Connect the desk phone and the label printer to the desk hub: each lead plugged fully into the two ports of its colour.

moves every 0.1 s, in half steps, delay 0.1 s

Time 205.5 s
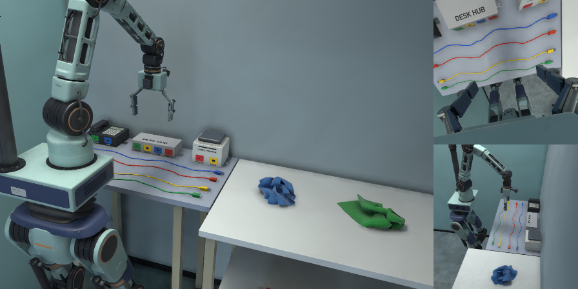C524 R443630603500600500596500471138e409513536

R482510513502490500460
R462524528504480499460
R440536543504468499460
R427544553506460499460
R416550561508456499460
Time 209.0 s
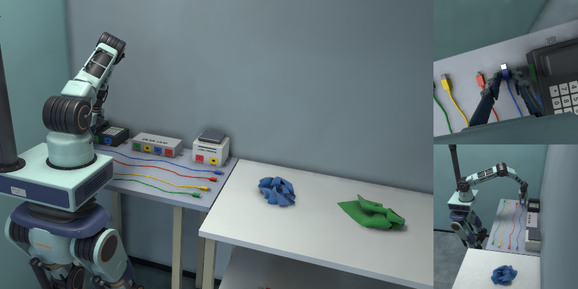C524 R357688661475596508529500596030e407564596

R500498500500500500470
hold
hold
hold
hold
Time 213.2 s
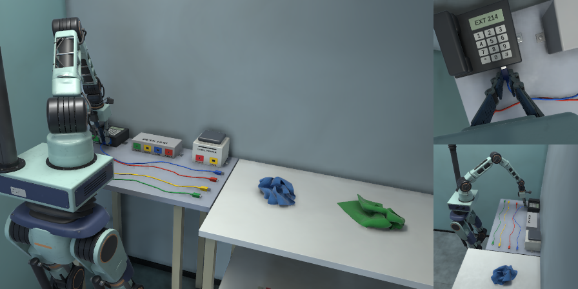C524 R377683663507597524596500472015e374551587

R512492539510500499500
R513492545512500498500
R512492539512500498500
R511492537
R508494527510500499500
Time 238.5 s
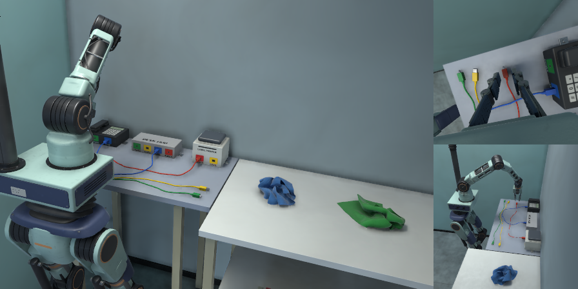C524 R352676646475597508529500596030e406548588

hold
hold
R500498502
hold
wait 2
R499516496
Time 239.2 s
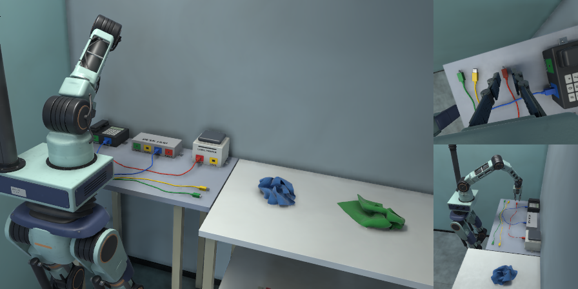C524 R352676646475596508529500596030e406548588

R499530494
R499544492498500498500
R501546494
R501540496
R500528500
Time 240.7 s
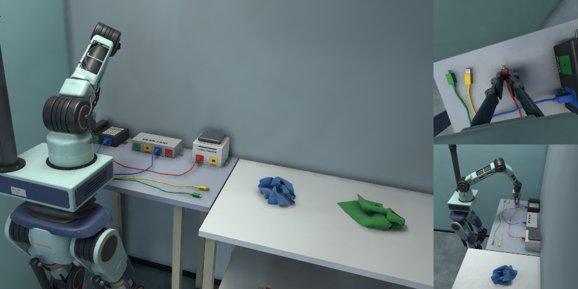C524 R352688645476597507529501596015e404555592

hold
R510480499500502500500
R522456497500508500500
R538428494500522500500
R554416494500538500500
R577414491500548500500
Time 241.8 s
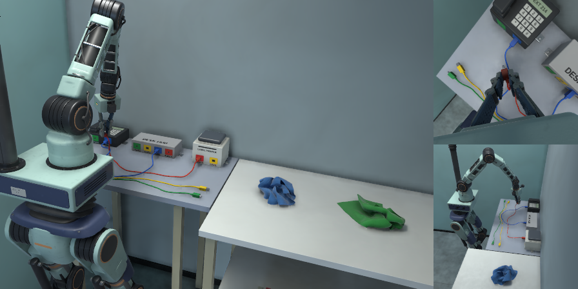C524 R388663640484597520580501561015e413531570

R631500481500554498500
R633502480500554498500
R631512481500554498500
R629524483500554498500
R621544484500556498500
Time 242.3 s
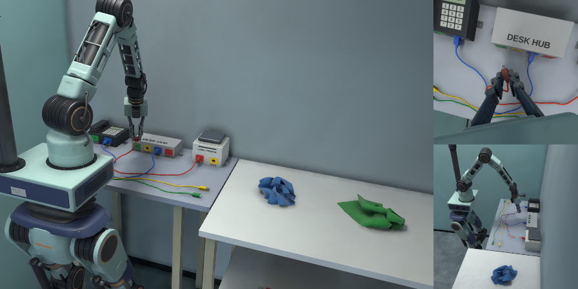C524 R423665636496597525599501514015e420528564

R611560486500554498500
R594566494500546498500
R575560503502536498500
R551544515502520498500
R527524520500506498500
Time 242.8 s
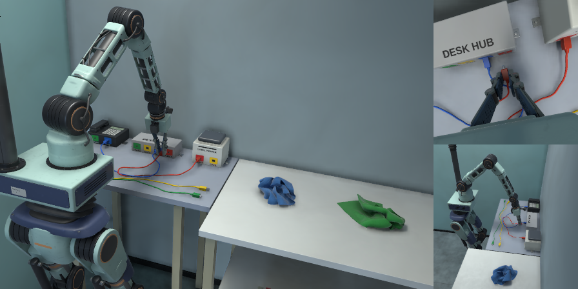C524 R449680634506597525596501472015e427537572

R510510515
hold
hold
hold
R501500508503500504500
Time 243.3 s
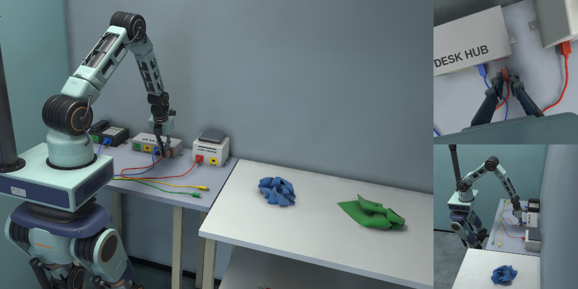C524 R451682637507597524596500472015e428541575

R504502516503500506500
R506502515
R504502514
R502500516
R505500518
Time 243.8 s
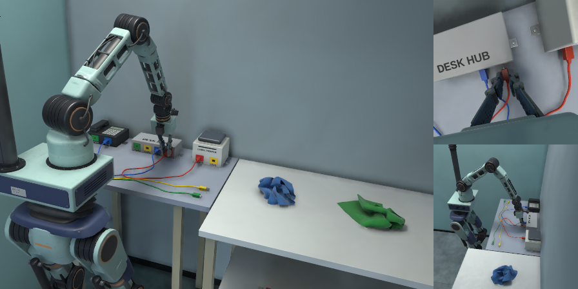C524 R452683640505597526596503472015e431543575

R507498519
R507496523504500499500
R508494527508500497500
R511494533510500497500
R512492541510500497500
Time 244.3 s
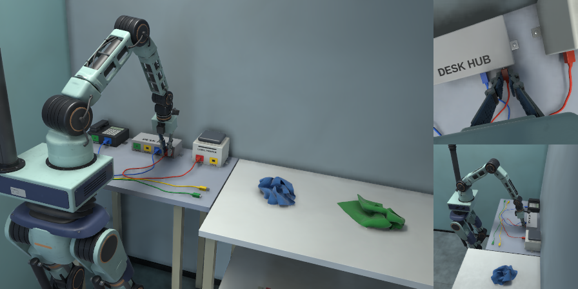C524 R453683642504597524596503472015e431545576

R512490543512500496500
R512490539
R511490537
R508492529510500497500
R507494519508500497500
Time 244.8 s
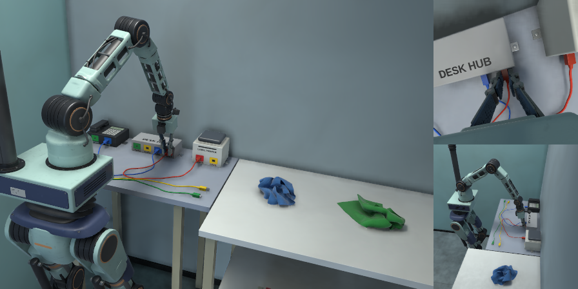C524 R453683643504597524596503471015e431545577

R503496508506500497500
R500496500504500497500
R500498498
R500498498502500500500
hold
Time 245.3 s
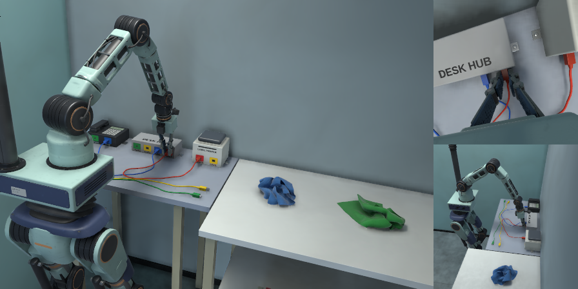C524 R453683643505597526596503471015e431544576

hold
R500496498500500500515
hold
hold
hold
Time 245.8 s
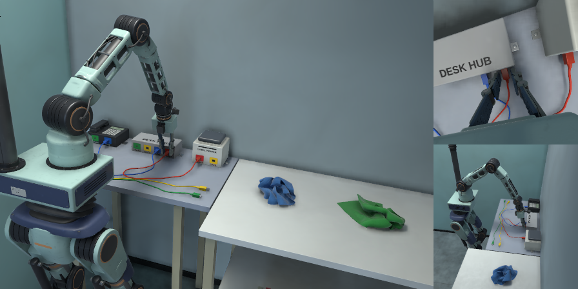C524 R453682643505597526596503471030e431544576

R497490496
R496470484
R500454470500508500500
R506446457500524500500
R518450445500538500500
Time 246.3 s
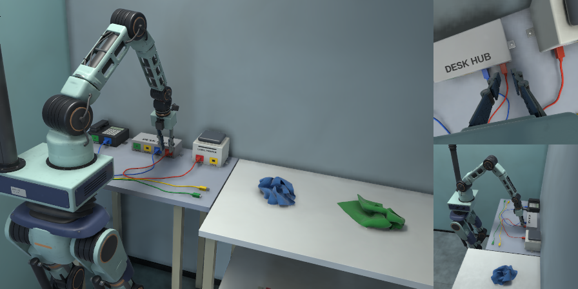C524 R453675638506596526594503467030e429539572

R533464435500548500500
R544480429498554500500
R552494428498556500500
R554502429498554498500
R556504429498554498500
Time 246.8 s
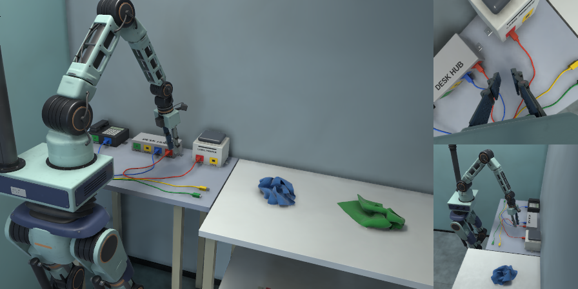C524 R464669620517597520569503428030e421530566

R556504429498554498500
R556506429498554500500
R556508429498554500500
R556510429498554498500
R554514429498552498500
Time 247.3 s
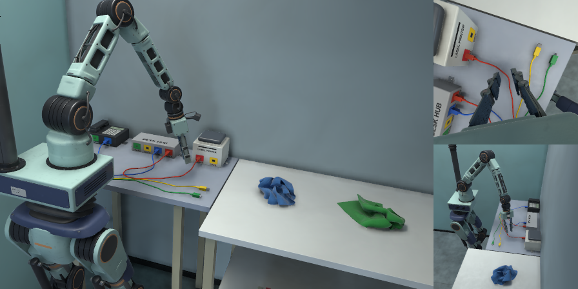C524 R479670601524597508525501403030e419530567

R553516434500552498500
R551518436500550500500
R544518445498544500500
R534516455498536500500
R524512468498526498500
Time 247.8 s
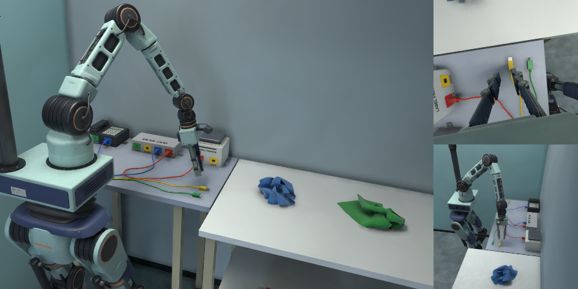C524 R492675584525597495480500402030e424536572

R513508480500516498500
R507504493
hold
hold
hold
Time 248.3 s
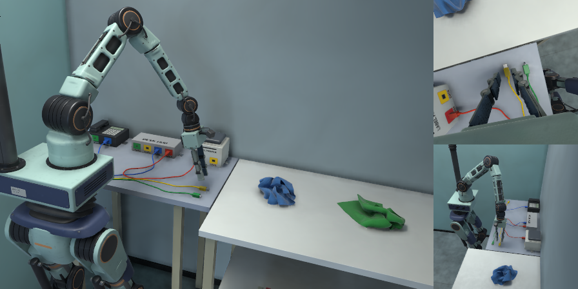C524 R495676581525597493470500405030e426539574

R500514498
R500532498498500500500
R500544498
R498548500
R498542500
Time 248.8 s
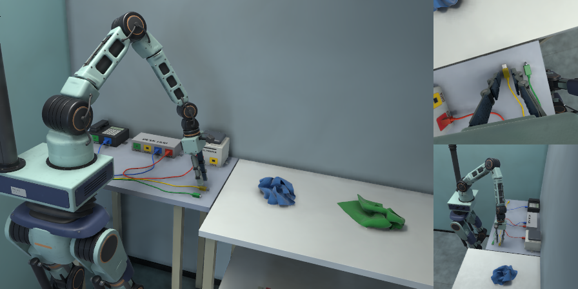C524 R495683581525597492470499405030e428542576

R500528500
R500514500
hold
R500500500
R500500500500500500470
hold
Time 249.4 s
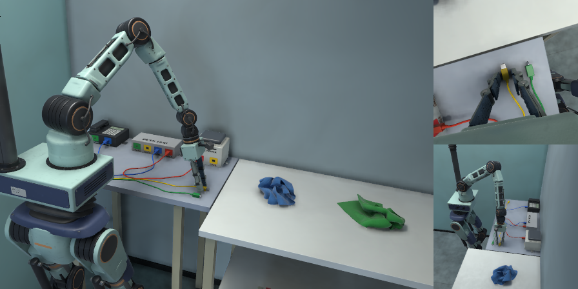C524 R495689580525597492470500405030e431547578

hold
hold
hold
hold
hold
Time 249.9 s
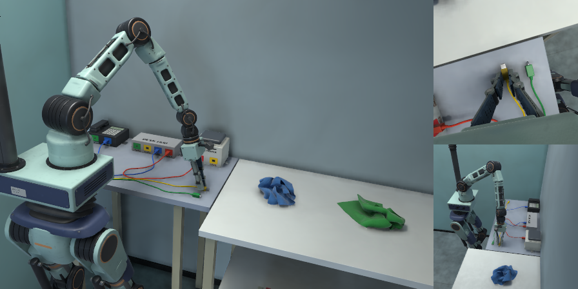C524 R495689580525597492470499405015e431547578

hold
R501484510500496500500
R503468522500490500500
R504464526500478500500
R506468525500462500500
R508470527500452500500
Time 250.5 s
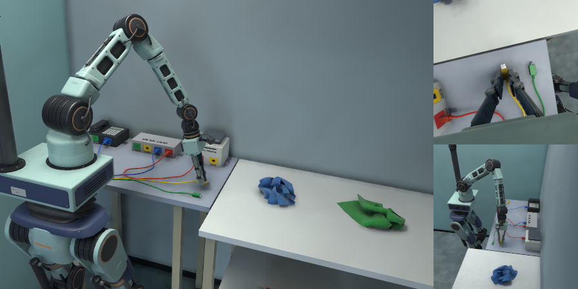C524 R495684584525597494479500402015e429543576

R507470531500446502500
R508472537500444500500
R508476539500444500500
R508486543500444500500
R509494545500444502500
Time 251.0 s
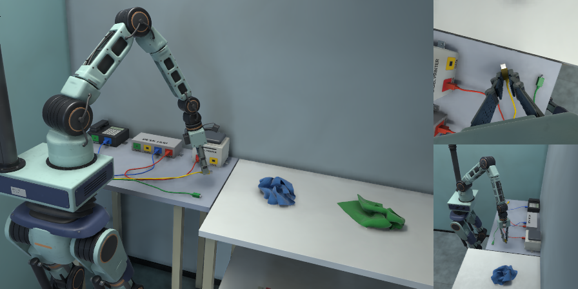C524 R497676593525597506528499404015e434536566

R509500545500444502500
R509506545502446500500
R509512545502446500500
R509516545500444500500
R508520541500444502500
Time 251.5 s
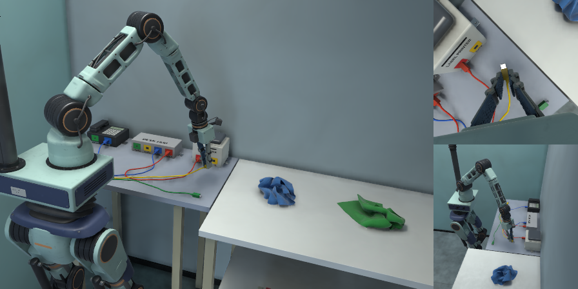C524 R499676605518597518572499430015e446539558

R508522539502446502500
R509520535502454500500
R507518535500464500500
R507514535500480500500
R509512531
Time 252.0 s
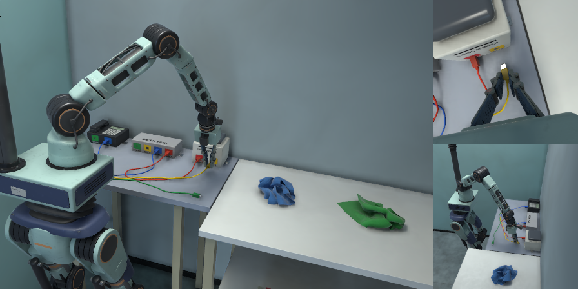C524 R502681616508597524595500469015e458549554

R505506519
hold
hold
hold
R501498506
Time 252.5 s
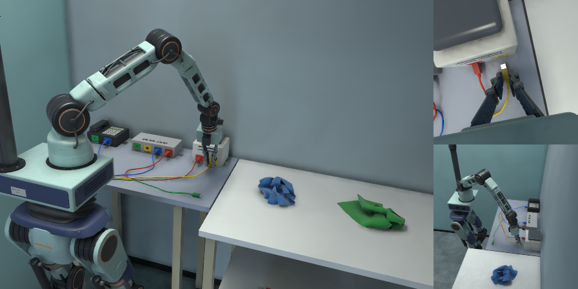C524 R503683620507597525596500472015e459552556

R502498512
R504498512
R504498512
R506496513
R504498514
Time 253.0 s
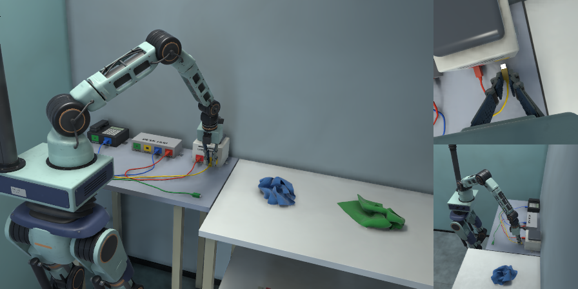C524 R503682623507597525596500471015e459553557

R506500515
R507500517
R505500519502500500500
R508498525504500497500
R508496529506500497500
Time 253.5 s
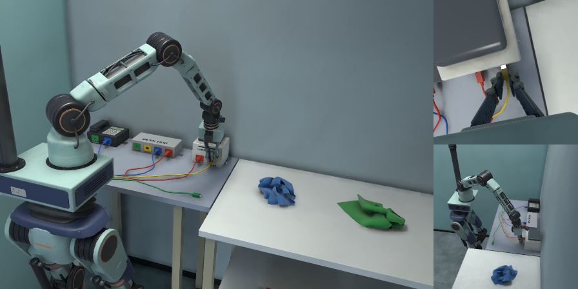C524 R505682626507597524596501471015e459555559

R509494533508500497500
R512494539509500495500
R513492545511500494500
R512492539
R511492537
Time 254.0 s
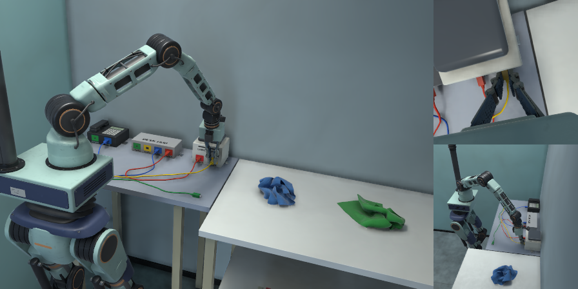C524 R505682628507597525596501471015e459556560

R508494529508500497500
R505494519506500497500
R501496508504500497500
R500498500502500498500
R498498498
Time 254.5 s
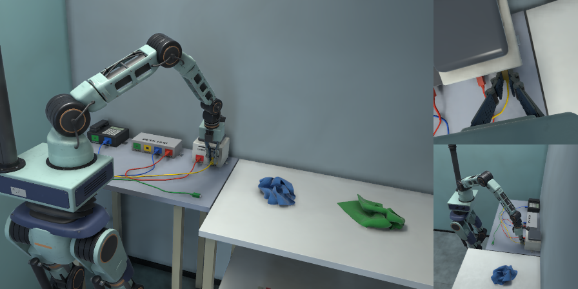C524 R505682628507597525596501471015e459556560

hold
hold
R498498500500500500515
hold
hold
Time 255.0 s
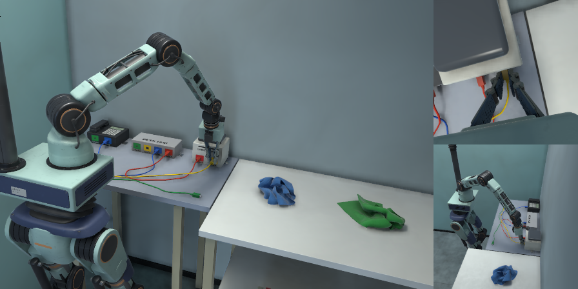C524 R505682628508597525596500471015e459555560

hold
R501498496
R497480490
R487458482500498500500
R463440471500490500500
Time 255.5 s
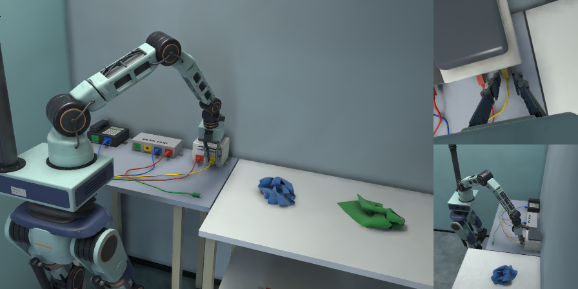C524 R505681627508597525596500471030e458553559

R436436467500480502500
R407454473498472502500
R385480485498468500500
R374496492498468500500
R370502493498468502500
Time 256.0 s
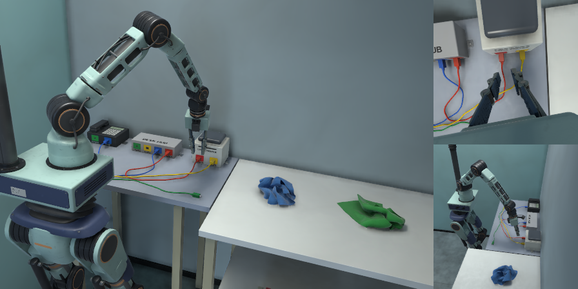C524 R485668620503596526599499490030e450537550

R372504495500466502500
R372504495500466502500
R374502494498468502500
R372502497498468502500
R372504497500468502500
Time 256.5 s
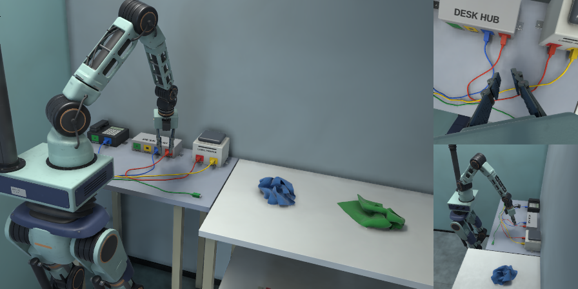C524 R451668618495597526598499520030e440530550

R372504495500468502500
R372504493498466500500
R372502495498466500500
R372502495500468502500
R376504496500468502500
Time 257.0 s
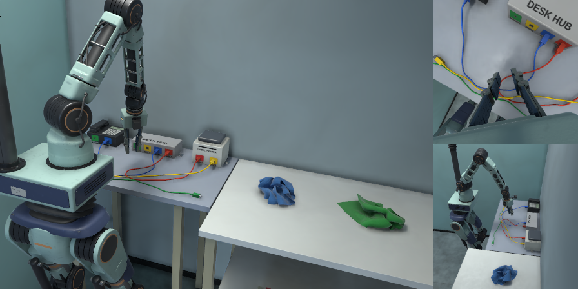C524 R416669616488597522587500549030e428526556

R372504495500466502500
R372506495500468500500
R374510492500468500500
R378516496498468502500
R390522496498470502500
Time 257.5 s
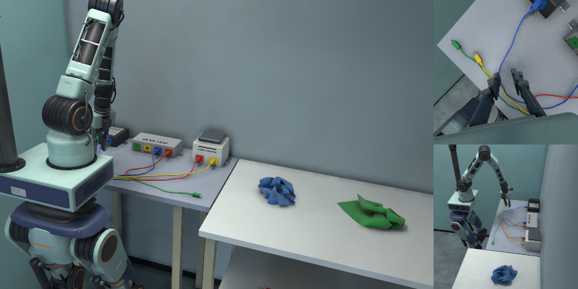C524 R378671614482597517566499575030e409527566

R406524496500474502500
R431520496502482502500
R453514497500488500500
R476506500
hold
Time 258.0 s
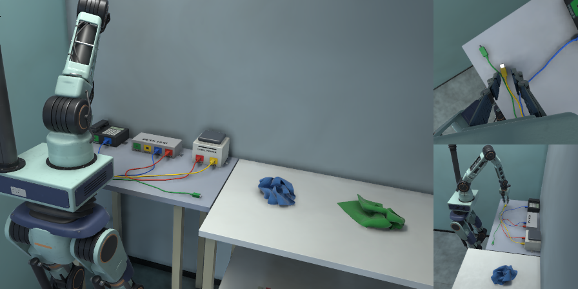C524 R359676613478597513552500585030e400530572

hold
hold
R502514498500500502500
R503528493
R505540493
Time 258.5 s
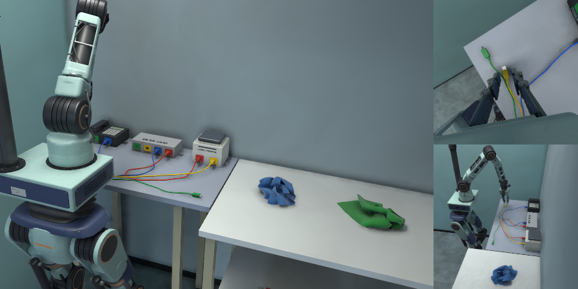C524 R358677613478597513551500586030e399531573

R503544493
R502536498
R500526500
R500514500
hold
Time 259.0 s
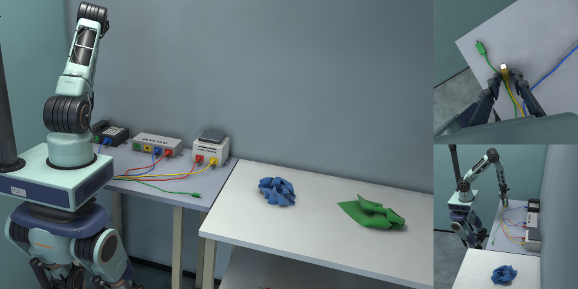C524 R359687611477597513552501586030e397537580

hold
R502500500500500500470
hold
hold
hold
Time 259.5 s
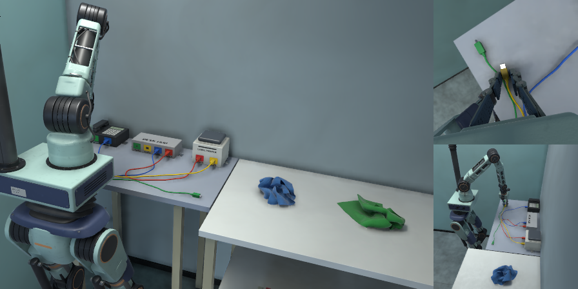C524 R359688612477597513552500586018e397538580

hold
hold
hold
hold
R508480503500502500500
R517458508500506500500
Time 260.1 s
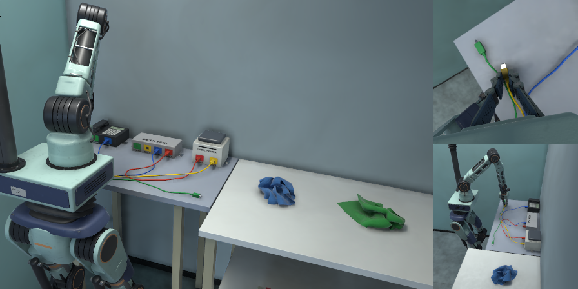C524 R360686612478597513552500585015e398537579

R528436512502522500500
R541426518500536500500
R558420526500546500500
R576426533500552500500
R591444539500556500500
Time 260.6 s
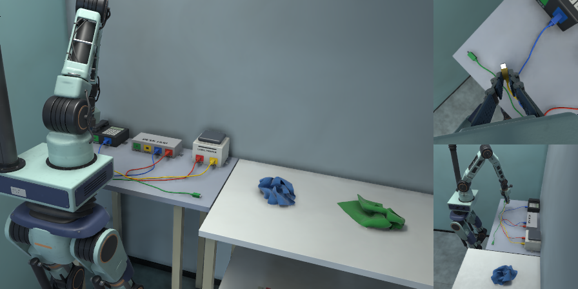C524 R371669617482596520574500567015e402526566

R599466544500554500500
R608486547500554500500
R610504546500554500500
R605520543502554498500
R603534543502554498500
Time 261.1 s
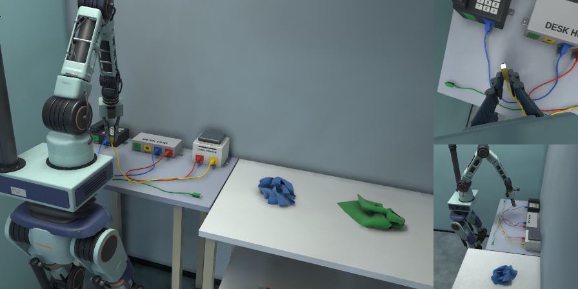C524 R398664629493597525598501522015e407523561

R595550541502554498500
R584562538500552498500
R570560536499546496500
R556550536502534498500
R537534533502518498500
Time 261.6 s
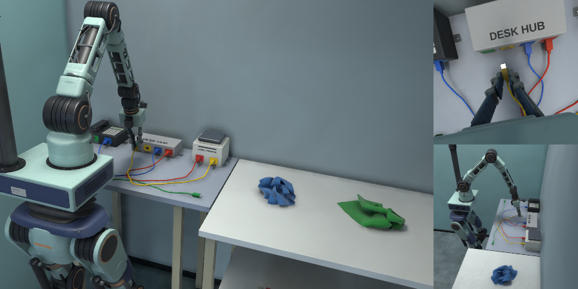C524 R421678639506597525597500476015e406534576

R522520529
R507508517
hold
hold
hold
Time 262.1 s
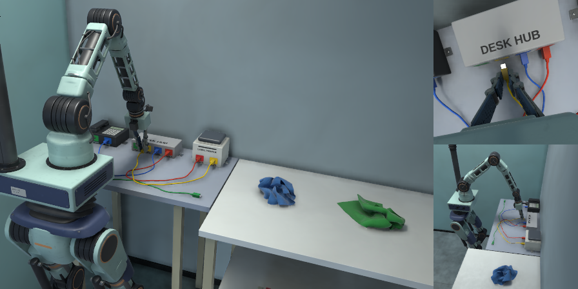C524 R425682644508597525596499471015e407540581

R503502506500500502500
R506502511503500504500
R506502513
R504502514500500502500
R504502516
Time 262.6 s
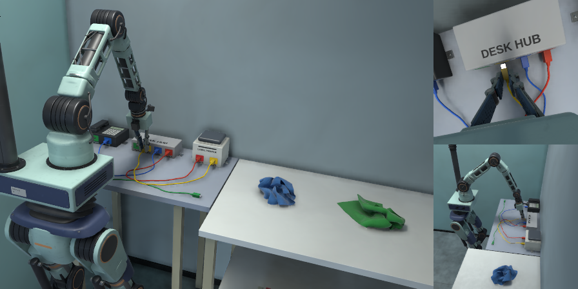C524 R426682647506596526596501471015e410541581

R505500518
R507498519502500500500
R508496525506500499500
R508496529
R511494535508500497500
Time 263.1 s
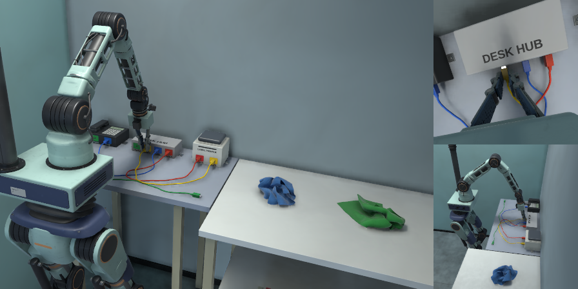C524 R427682649505597525596502471015e411543583

R512494541512500496500
R513492545
R512492539512500496500
hold
R508494529510500497500
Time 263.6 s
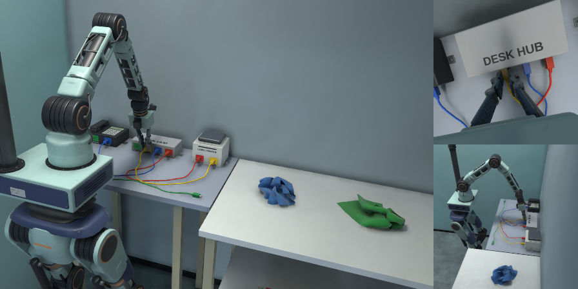C524 R427682650506597525596502471015e411544583

R507494519508500497500
R503496510506500497500
R500498500504500499500
R500498498502500500500
hold
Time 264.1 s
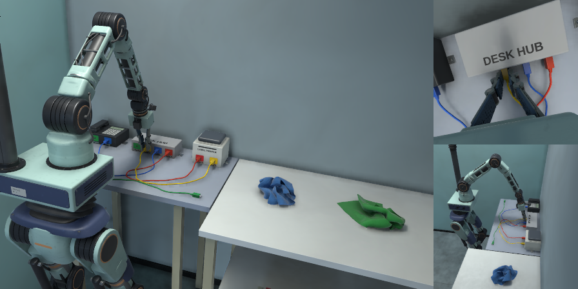C524 R427682650506597526596502471015e411543583

hold
R500498500500500500515
hold
hold
hold
R500498498
